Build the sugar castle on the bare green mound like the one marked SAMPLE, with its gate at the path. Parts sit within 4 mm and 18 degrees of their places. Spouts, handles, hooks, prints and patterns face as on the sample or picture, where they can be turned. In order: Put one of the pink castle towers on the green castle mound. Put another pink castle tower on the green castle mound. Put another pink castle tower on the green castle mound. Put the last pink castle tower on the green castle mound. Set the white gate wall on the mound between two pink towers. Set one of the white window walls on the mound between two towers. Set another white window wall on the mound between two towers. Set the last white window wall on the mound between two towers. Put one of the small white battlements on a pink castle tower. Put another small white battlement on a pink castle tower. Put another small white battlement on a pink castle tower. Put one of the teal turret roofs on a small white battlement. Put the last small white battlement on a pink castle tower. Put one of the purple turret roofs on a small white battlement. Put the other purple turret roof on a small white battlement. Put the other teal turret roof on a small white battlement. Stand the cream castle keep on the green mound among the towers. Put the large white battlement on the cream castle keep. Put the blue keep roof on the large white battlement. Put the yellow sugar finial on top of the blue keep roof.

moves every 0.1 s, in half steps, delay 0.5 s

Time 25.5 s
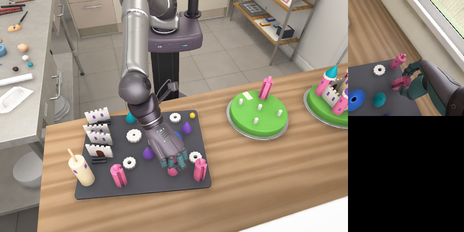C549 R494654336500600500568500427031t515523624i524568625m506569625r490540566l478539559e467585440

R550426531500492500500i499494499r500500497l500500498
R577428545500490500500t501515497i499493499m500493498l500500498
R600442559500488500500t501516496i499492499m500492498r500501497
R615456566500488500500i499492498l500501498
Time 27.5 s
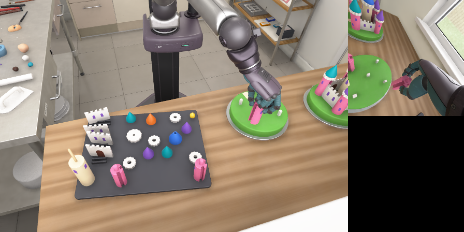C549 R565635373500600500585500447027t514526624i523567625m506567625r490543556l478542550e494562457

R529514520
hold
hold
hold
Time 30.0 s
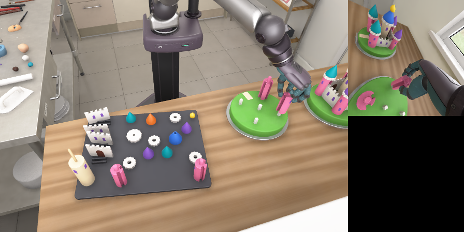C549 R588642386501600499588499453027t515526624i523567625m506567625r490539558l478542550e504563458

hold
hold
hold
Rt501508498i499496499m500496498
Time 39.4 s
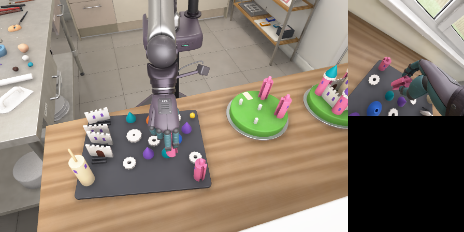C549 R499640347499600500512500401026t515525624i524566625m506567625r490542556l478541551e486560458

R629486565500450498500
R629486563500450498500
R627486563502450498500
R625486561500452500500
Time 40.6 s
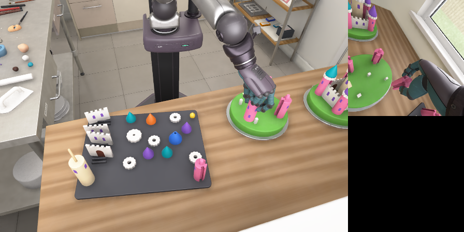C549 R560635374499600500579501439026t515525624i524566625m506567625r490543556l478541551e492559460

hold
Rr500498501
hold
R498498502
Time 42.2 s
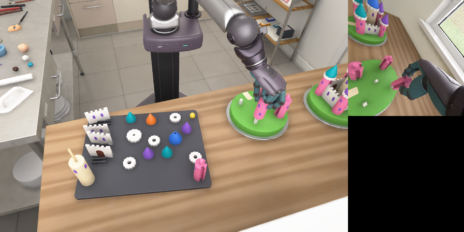C549 R566638377500600500583500444026t515525624i524566625m506567625r490539558l478541551e493560459

R498524500500500500500
R498528502
R498526502
R498522502
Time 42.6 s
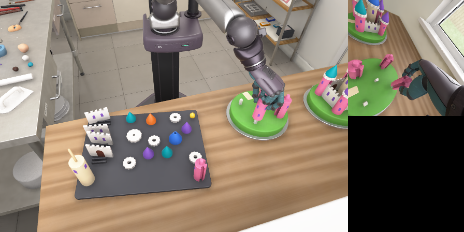C549 R566640377499600498582500443026t515525624i524566625m506567625r490539558l478541551e493560460

hold
R496506502
hold
hold
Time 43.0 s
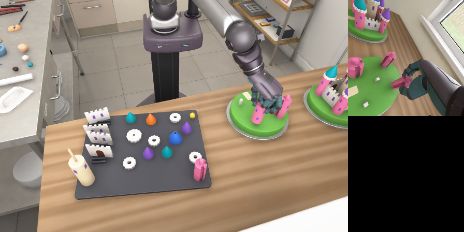C549 R566645377499600498582500443026t515525624i524566625m506567625r490539558l478541551e493561458

hold
Rt501512497i499494498m500494498r500499501
Rt500504499i500498499m500498499r500499500
Rt500499500i500501500m500501500r500501500
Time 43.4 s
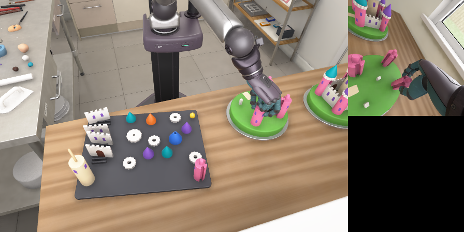C549 R566647377499600498582500443026t515525624i524566625m506567625r490539558l478541551e493561457

Rt500497500i500503500m500503500r500501500
Rt500496500i500505500m500505500
Rt500492500i500510500m500510500r500500504l500500503
Rt500494500m500507500r500500503l500499503
R498498502t500497500i500505500r500501505l501498506
Rr500501504
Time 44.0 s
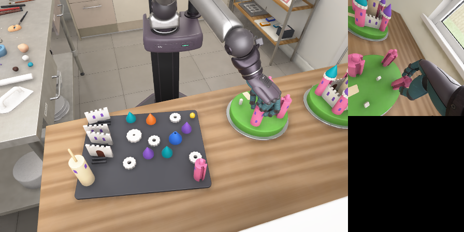C549 R566647377499600498582500443029t515523624i524567625m506568625r490539558l478541551e493561457

Rl500500503
R498496502r500500502l500500502
R498480502r500500502l500500502
R498462500500502500500
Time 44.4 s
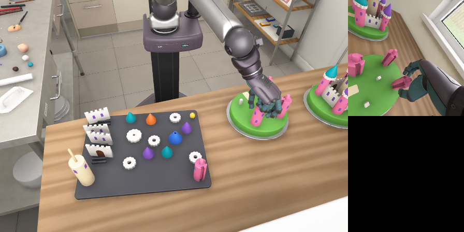C549 R566647377499600498582500443045t515516624i524577625m506577625r490539561l478541554e493562457

R492442497500508500500
R483434489500516500500
R470444476500528500500
R455462463500538498500
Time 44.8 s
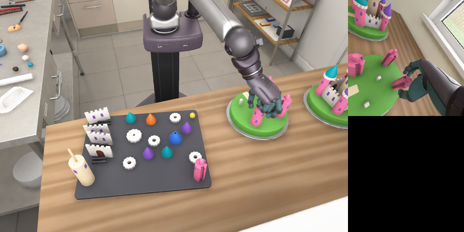C549 R566647377499600498582500443046t515516624i524577625m506577625r490540565l479540558e493561458

R444480452500546498500
R438492446500550498500
R438496446500550500500
R438498446500552500500
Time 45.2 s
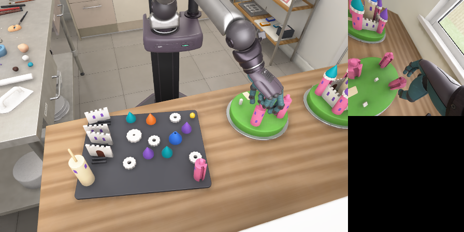C549 R565640376499600498580500440046t515517624i524577625m506577625r490540566l479539559e493559460

R438498446500550500500
R438500446500550500500
R438500446500550500500
R438500446500552500500
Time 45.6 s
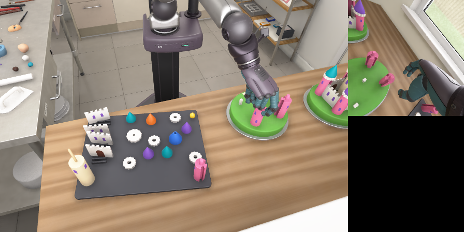C549 R556636368499600499562499421046t515517624i524577625m506577625r490540566l479539559e497557463

R438500446498552500500
R438500446498552500500
R438502448500550500500
R438500446500550500500
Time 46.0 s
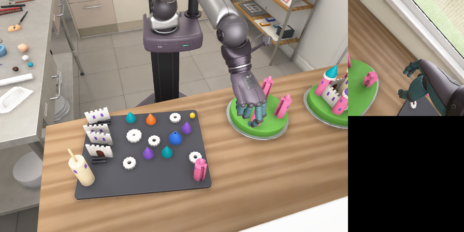C549 R546636360499600499537500407046t515517624i524577625m506577625r490540566l479539559e502559463

R438500446500550500500
R438500446500550500500
R438502448500550500500
R438504448500550500500
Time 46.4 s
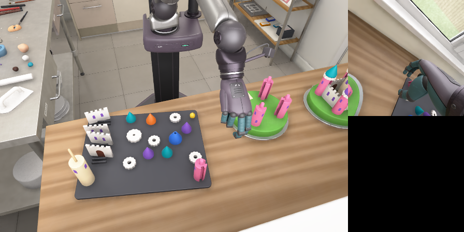C549 R536636351499600500509500400046t515517624i524577625m506577625r490540566l479539559e507562460

R438508448500550500500
R442514450498548500500
R455520463498538500500
R468522476500524500500
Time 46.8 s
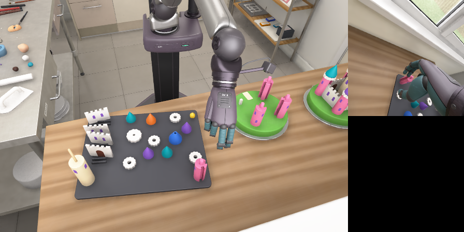C549 R526637342500600500481500402046t515517624i524577625m506577625r490540566l479539559e511570454

R481516489500512500500
hold
hold
hold
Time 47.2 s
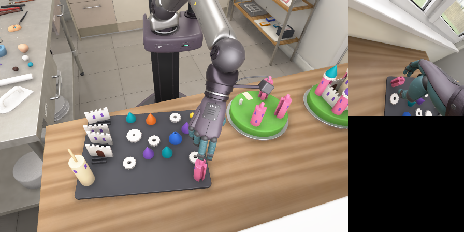C549 R518638334500600500458500409046t515517624i524577625m506577625r490540566l479539559e512578448

hold
hold
hold
R498516502
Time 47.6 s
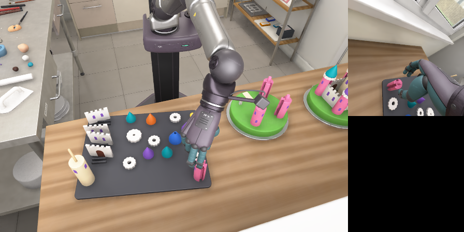C549 R514641331500600500448500415046t515517624i524577625m506577625r490540566l479539559e512584444

R498532502
R498552502500502500500
R498560500
R498556502
R498546502
R498526502
hold
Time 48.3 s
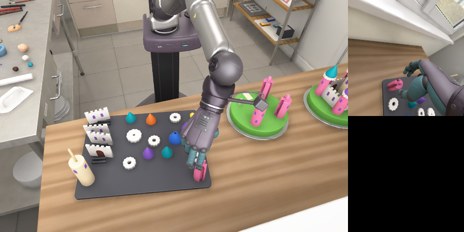C549 R514644331500600500448500415046t515517624i524577625m506577625r490540566l479539559e513585444

hold
hold
hold
Rt500505500i500496500m500495500
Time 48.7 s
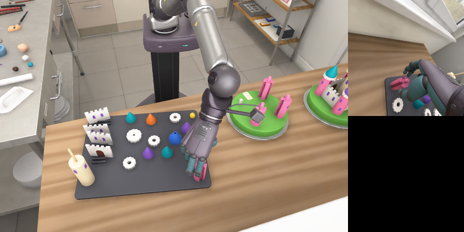C549 R514653331500600500447500415046t515517624i524577625m506577625r490540566l479539559e514587443

hold
Rt500505500i500496500
Rt500504500i500496500m500496500
Rt500503500i500496500m500496500
Rt500503500i500496500m500496500
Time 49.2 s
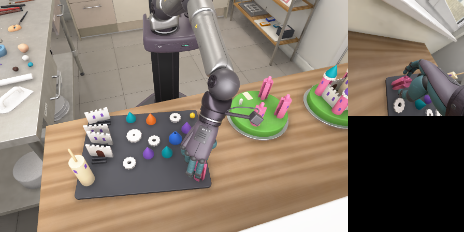C549 R514654331500600500447500415044t515517624i524576625m506576625r490540566l479539559e514587443

Rt500504500i500496500m500496500
Rt500499500i500496500m501500500
Ri500496500m500501500
Rt501505499i500499500m500498499
Rt501513497i499498499m500494498r500500498l500500498
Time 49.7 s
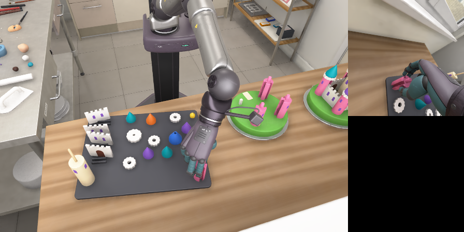C549 R514654331500600500447500415032t515523624i524570625m506569625r490540566l479539559e514587443

Rm500495499r500500497
R498490504t501509498l501500497
R500476506t501509498i500496499m500495498r500500497
R507458518500498500500t501511498i500495499m500493498r500500497l501501498
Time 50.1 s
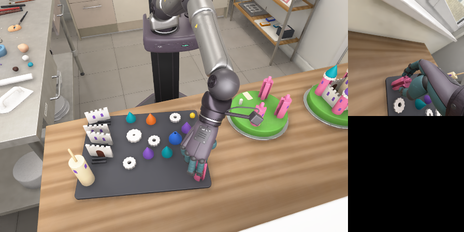C549 R514654331500600500447500415031t515522624i524567625m506569625r490540566l479539559e514587443

R517444535r500500497l500500498
R532442558500496500500i499495499r500500497l500500498
R546448583500496500500t500513497i499494499r500500497l500500498
R559458602500496500500t501515496i499493498m499492497l500501498
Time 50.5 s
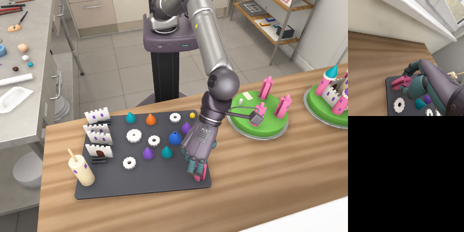C549 R514653331500600500447500415028t515525624i524568625m506568625r490540563l479540556e514587443

R564466614500496500500t501516496m499491497r500501498l500501498
R567474620500496500500t501517496i499492498m500490497l500501498
R569478621500496500500m500491497
R569480621500494500500r499501499l500501499
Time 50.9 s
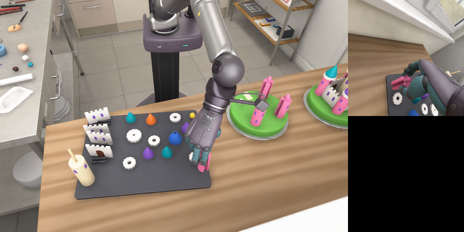C549 R519645338500600500449500414027t515525624i524568625m506568625r491540559l479540554e517577450

R569480621
R567480622502494500500e504452586
R567482622r500502499e500456582
R567482620502496500500
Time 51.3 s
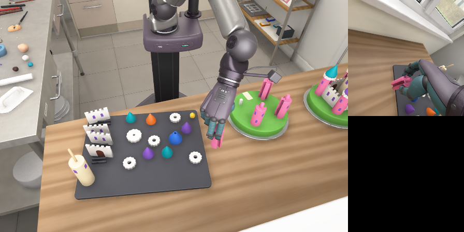C549 R530640356500600500451499413027t515526624i524567625m506567625r491540557l479541551e523565466

R566484616502496500500
R560488604500496500500
R551494591500496500500
R539502571
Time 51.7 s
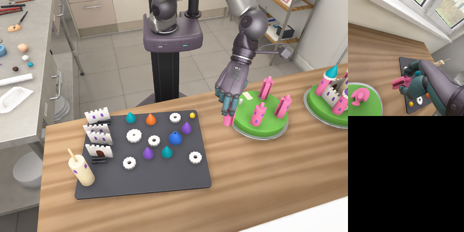C549 R542637376500600500453500412027t515526624i524567625m506568625r490542556l478542551e524556481

R526508550
R514510531502498500500
R505508516
hold
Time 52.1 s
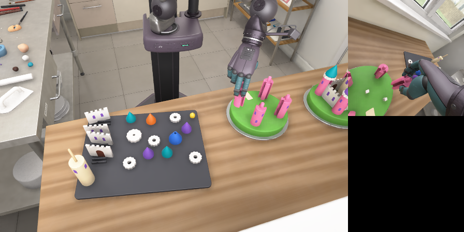C549 R552636391500600500455500411027t515526624i524567625m506568625r490543556l478542551e524552490

R500500504
hold
hold
Rr500498501
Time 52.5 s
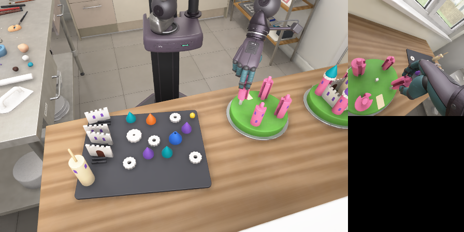C549 R556637399500600500456500410027t515526624i524567625m506567625r490543556l478542551e524551496

hold
hold
Rr500498501
hold
Rr500498501
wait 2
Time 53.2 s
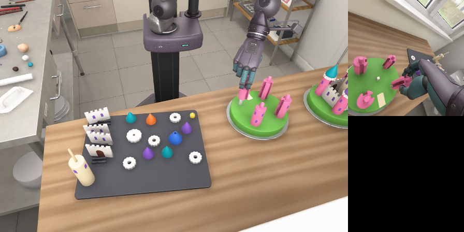C549 R557638399500600500456500410027t515526624i524567625m506568625r490539558l478542551e524551496

hold
R498500502500500502500
R498502504
R498504506500498504500
R498506506500498504500
R496510504
R496514502
R496518502
R498520502
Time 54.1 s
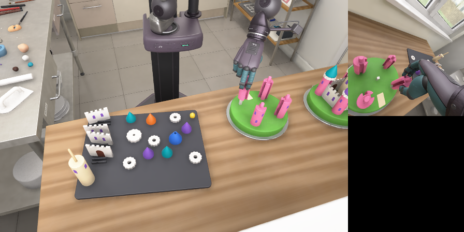C549 R557638399499600501456500410027t515526624i524567625m506568625r490538558l478542551e525551496

R498524502
R498528502
R498528502
R498524502
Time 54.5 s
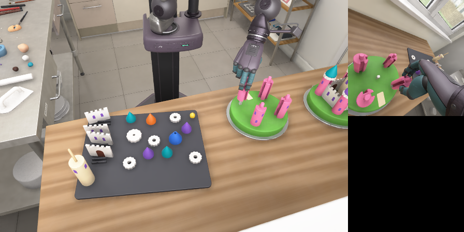C549 R557640400497600501457499410027t515526624i524567625m506568625r490538558l478542551e526552495

R498514502
hold
hold
Rt501513497i499494499m500493498
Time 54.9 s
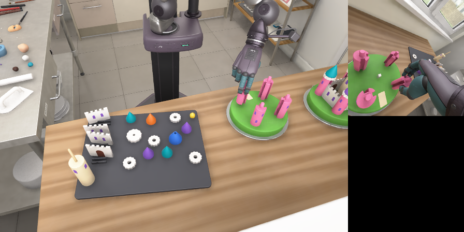C549 R557645400497600501457499410027t515526624i524567625m506568625r490538558l478542551e528553494

Rt500504499i500498499m500498499
Rt500499500i500501500m500501500
Rt500497500i500503500m500503500
Rt500496500i500505500m500505500
Rt500492500i500509500m500509500r500501504l500498504
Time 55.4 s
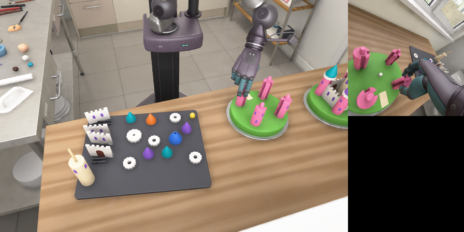C549 R557647400497600501457499410027t515526624i524567625m506567625r490538558l478542551e529553494

Ri500507500m500507500r500500503l500499503
Rt500496500r500502505l500498505
Ri499501500r500501504l500500503
Rl500500503
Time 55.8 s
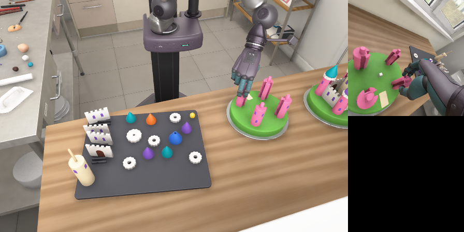C549 R557647400497600501457499410033t515522624i524570625m506571625r490538558l478542551e529553494

R498496502r500500502l500500502
R498482502l501499503
R496462500r500500501
R490436499500498500500
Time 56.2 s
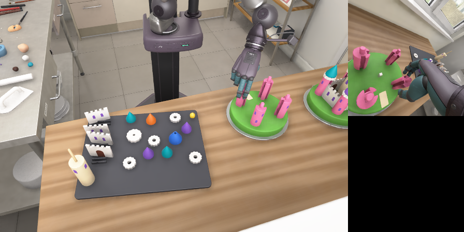C549 R557647400497600501457499410046t515516624i524577625m506578625r490540563l478540556e529553494

R486422497
R486436497
R490462499500498500500
hold
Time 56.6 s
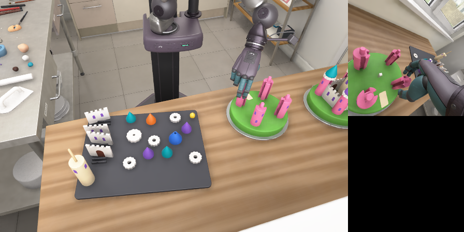C549 R557645400497600501457499410046t515516624i523577625m506578625r490540566l479539559e528553495

hold
hold
R459488485498496500500t500506500i500495500m500494500
R417482466498494498500t500512500i500489500m500488500
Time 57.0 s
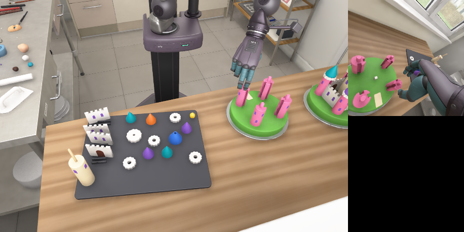C549 R555635399497600501458500409046t515516624i523577625m506578625r490540566l479539560e523550496

R380486450500492498500t500512500i500489500m500488500
R366496445500490498500t500510500i500490500m500495500
R364508444500488498500t500503500i500496500m500495500
R364514444500488500500t500503500i500497500
R362516442500490500500t500503499m500496499
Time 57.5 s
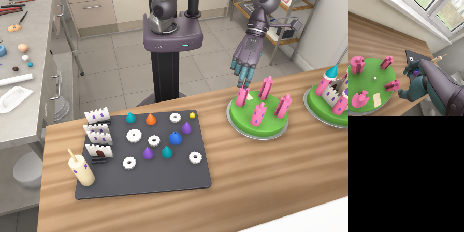C549 R553634398497600500459499409040t515519624i523574625m506574625r490540566l479539560e520549496

R362518442498490500500t500502500m500499500
R362518442498490498500t500505499i500498500m500497499l500500499
R362518444498490498500t500499500i500501500m501500500l500499500
R362518444498490498500t500499500i500499500l500499500
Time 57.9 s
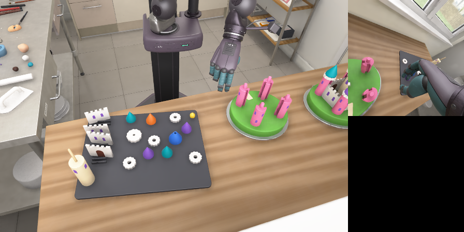C549 R532634389498600501465500406019t515530624i523564625m506564626r490540566l479539560e512546492

R362518444500490498500l500500501
R362518442500490500500l500501500
R362518442498488500500
R362518442498488500500i500501500
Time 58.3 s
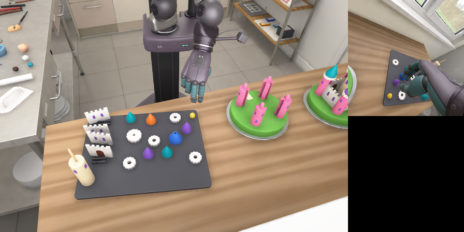C549 R510637380498600501470500405013t515534624i523562625m506561625r490540566l479539559e505547485

R362518444498488498500
R362518444500490498500
R362518444500490498500m499500500
R364518444500490498500
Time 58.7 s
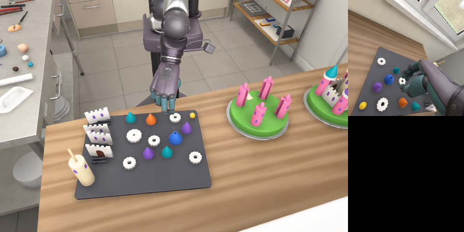C549 R488640371499600501476501403015t515532624i523561625m507562625r490540566l479539560e494549476

R370520447498490498500
R386522454498492498500
R405524463498492500500
R434526475
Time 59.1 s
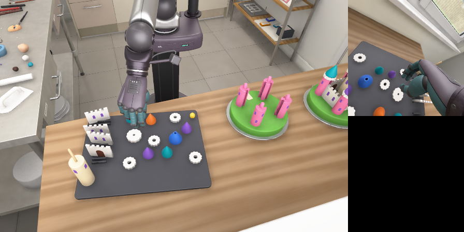C549 R466643361499600501482501402015t515532624i523562625m507562625r490540566l479539560e479554466

R459526485
R479520493
hold
hold
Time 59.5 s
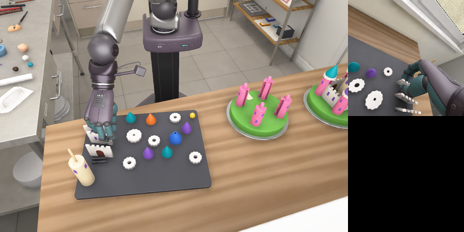C549 R446647353500600501487501401015t515532624i523562625m506562625r490540566l479539560e465562459

hold
hold
hold
hold
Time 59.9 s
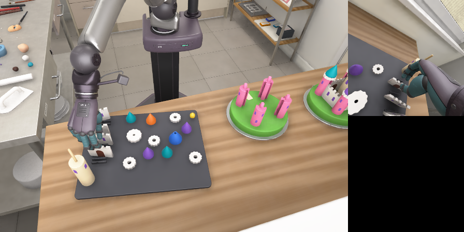C549 R438651350500600500489500401015t515532624i523562625m506562625r490540566l479539560e461566457

hold
hold
R502498502
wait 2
R502510502
R502522502
R502536502
R502540502
R500538502
R500530502
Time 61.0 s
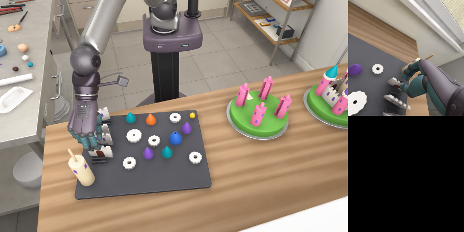C549 R438651350500600500489500401015t515532624i523562625m506562625r490540566l479539560e461566457

R500518502
hold
hold
hold
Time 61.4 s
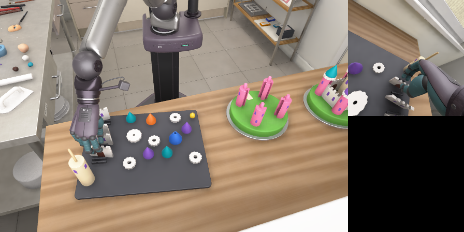C549 R439657350500600500489500401015t515532624i523562625m506562625r490540566l479539560e460568455

hold
Rt500504500i500496500m500495500
hold
Ri500495500m500495500
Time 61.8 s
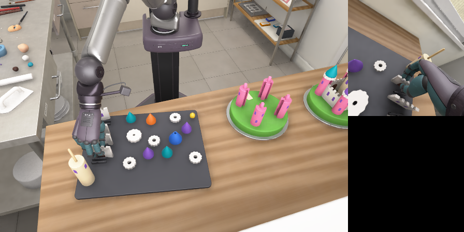C549 R439660350500600500489500401015t515532624i523562625m506562625r490540566l479539560e460569454

Rt500503500i500495500m500495500
Rt500503500i500495500m500495500
Rt500502500i500495500m500495500
Rt500503499i500498499m500499499
Rt501511496i499496498m500496497r500501498l500500498
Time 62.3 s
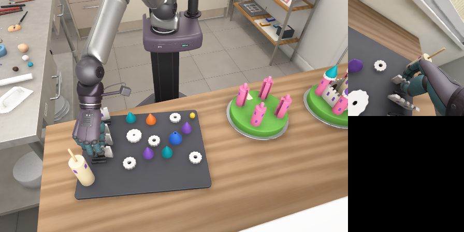C549 R439660350500600500489500401007t515535624i524558625m506557625r490540566l479539560e460569454

Rt502519493i498493497m500493496r500500497
Rt502520492i498491496m499491495l501500497
R500488502m499490495r500500497
R500474502i498490496r500500497l501501498
